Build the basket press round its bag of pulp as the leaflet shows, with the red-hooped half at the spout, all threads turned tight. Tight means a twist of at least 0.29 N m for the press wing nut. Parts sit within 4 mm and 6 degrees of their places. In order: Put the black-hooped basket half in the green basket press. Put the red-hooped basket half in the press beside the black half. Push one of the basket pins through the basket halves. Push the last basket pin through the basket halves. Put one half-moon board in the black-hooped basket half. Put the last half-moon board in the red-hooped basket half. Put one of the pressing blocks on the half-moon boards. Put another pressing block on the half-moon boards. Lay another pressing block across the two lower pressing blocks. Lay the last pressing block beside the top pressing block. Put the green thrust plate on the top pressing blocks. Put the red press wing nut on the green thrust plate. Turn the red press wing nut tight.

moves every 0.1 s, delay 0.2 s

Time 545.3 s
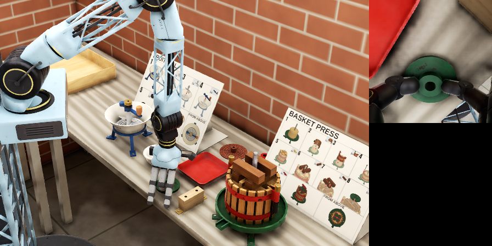C532 R485801628500600500473500404032t500471657i530611668m500526659r470608670e479616622

hold
hold
R500495500i500499501r500504498
R500490501
R500487500
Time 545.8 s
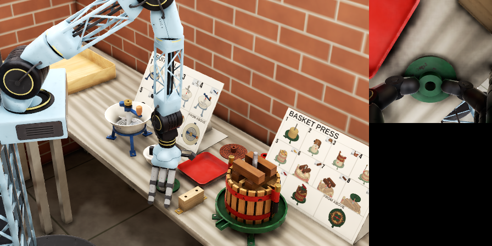C532 R485801628500600500473500404032t500471657i530609669m500526659r470604673e479616622

R500487499
R500490499r500499500
hold
R499498500r500497501
Rr500495503
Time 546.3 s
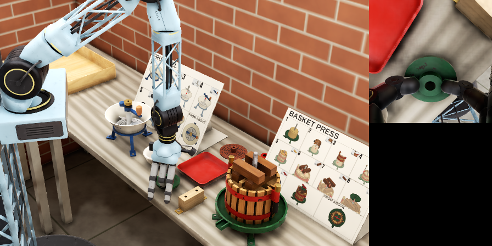C532 R485796628500600501473501404032t500471658i530608670m500526659r470607671e476611625

Rr500494503
Rr500494503
hold
Rr500496502
R500499499
hold
